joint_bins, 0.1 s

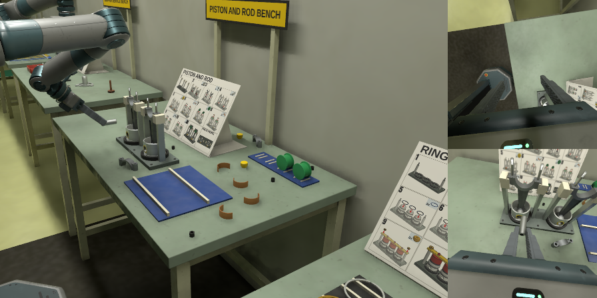R joints 96 -6 -122 125 43 -94 -40, 507 67 131, 71 1 -71, 2 -100 0, 19. L joints 93 65 -73 116 100 -107 145, 501 380 328, 0 0 -100, 100 3 0, 100. Torso joints 798. Base. Camera 119 -1372 604, 51 77 -38, 84 -55 1

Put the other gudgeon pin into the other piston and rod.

125 127 124 121 124 133 127 1 128 128 128 128 128 128 128 199 128 128 128 128
